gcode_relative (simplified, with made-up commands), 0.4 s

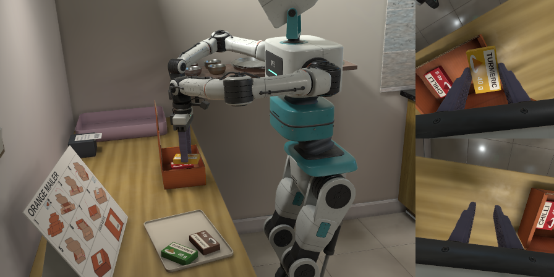R 467 -294 921, -1 -1 -100, 1 100 -1, 36. L 492 50 918, -1 0 -100, 32 95 0, 53. Base. Camera 657 1623 1554, -15 -93 -34, -98 17 -5

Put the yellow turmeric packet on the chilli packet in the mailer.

T2 G91 G1 X2.4 Y-92.5 Z-0.4 A0.2 B0.0 C9.0 S51.4
